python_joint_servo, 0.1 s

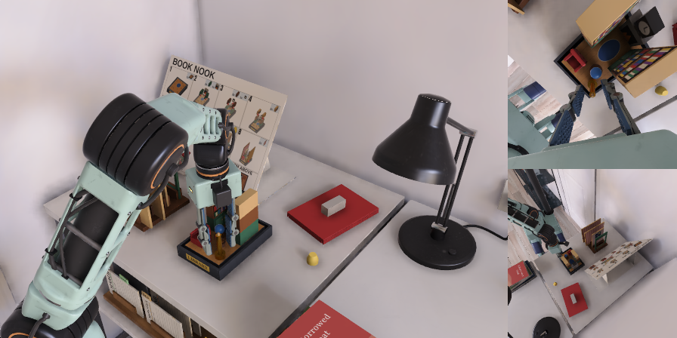R joints 51 29 81 121 -33 59 -32, 395 106 77, 0 1 -100, 98 -18 0, 42. Torso joints 184. Base. Camera -19 -599 817, 48 67 -57, 80 -60 -3
arm.servo_j([0.893, 0.500, 1.420, 2.109, -0.581, 1.025, -0.557])
arm.gripper.move(0.042)
torso.move(0.184)
base.move(0.000, 0.000, 0.000)

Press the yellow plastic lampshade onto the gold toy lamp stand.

arm.servo_j([0.940, 0.477, 1.475, 2.081, -0.541, 1.070, -0.587])
